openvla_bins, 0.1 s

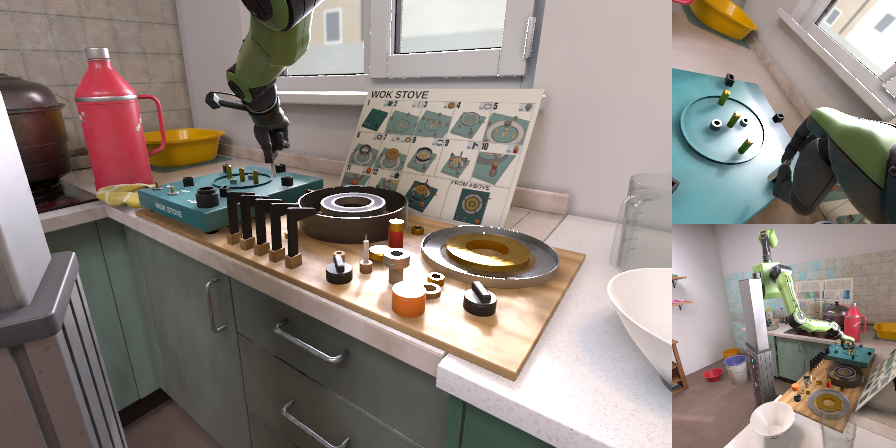R -139 -136 876, 9 88 46, 7 -47 88, 0, tips 17 36 105, 19 54 108, 6 44 63, -10 43 56. Base. Camera 1097, -2 -94 -35

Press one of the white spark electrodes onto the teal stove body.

119 123 143 124 134 133 0 128 128 128 128 128 128 128 128 128 128 128 128 128 128 128
